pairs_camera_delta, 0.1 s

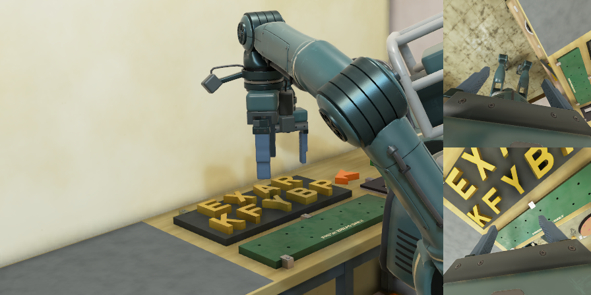R 147 30 1579, 5 97 25, 97 -10 22, 87. L 74 20 1082, 5 96 27, 14 -27 95, 110. Base. Camera 604, -5 -96 -26

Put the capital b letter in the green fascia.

R: position x=+12 y=+1 z=+30 rotation rx=+1.0 ry=+9.1 rz=+2.7 | L: position x=+0 y=+0 z=+0 | base forward=+0 left=+0 turn_left=+0.0
